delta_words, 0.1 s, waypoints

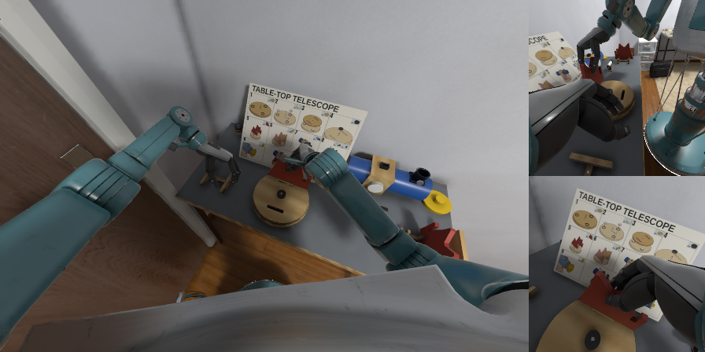R 86 501 376, -39 90 17, 39 0 92, 7, tips 16 35 124, 24 57 125, 6 56 125. L -127 512 316, 7 82 -57, -99 0 -13, 30, tips 15 -24 124, 24 -69 125, 6 -69 125. Base. Camera 654, 0 83 56, 100 0 0

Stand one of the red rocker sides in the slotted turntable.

R down 2 tipaway 0 close 7t501518493i498493497m500491496 L right 1 tipaway 0 close 1t500500500i500500500m500500500 B500500500
